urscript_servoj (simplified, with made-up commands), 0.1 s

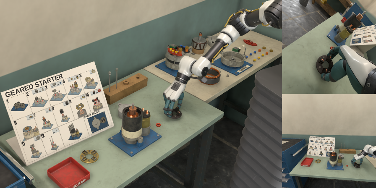R joints -38 56 106 54 -24 -10, 278 -424 32, 1 0 -100, 94 34 1, 63, tips 15 8 124, 23 88 125, 6 84 125, -10 43 56, -22 42 50. Torso joints 449. Base. Camera 1203 754 1107, -44 -70 -56, -86 50 5
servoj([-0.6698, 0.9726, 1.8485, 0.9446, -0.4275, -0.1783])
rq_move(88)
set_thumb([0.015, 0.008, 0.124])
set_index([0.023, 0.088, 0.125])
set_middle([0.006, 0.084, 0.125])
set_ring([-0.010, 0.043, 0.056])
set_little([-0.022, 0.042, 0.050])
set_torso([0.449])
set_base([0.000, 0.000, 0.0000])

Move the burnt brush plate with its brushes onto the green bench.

servoj([-0.6597, 0.9608, 1.8426, 0.9499, -0.4365, -0.1942])
rq_move(126)
set_thumb([0.016, 0.019, 0.124])
set_index([0.022, 0.080, 0.125])
set_middle([0.008, 0.080, 0.125])
set_little([-0.022, 0.042, 0.051])
set_base([0.000, 0.000, -0.0001])
